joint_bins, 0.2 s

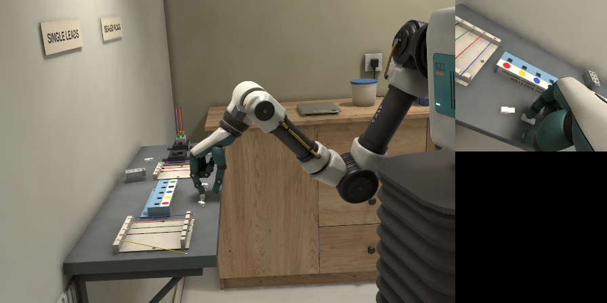R joints 21 15 122 13 -99 26, 495 -276 879, 4 17 -98, 97 -26 0, 7, tips 15 31 125, 15 62 126, 7 43 74, -10 40 66, -21 39 60. Torso joints 276. Base. Camera 599 781 1267, -14 -95 -28, -98 16 -7

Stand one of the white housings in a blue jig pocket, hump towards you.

128 128 129 128 127 128 18 128 128 128 128 128 128 128 128 128 128 128 128 128 128 128 128 128 128 128
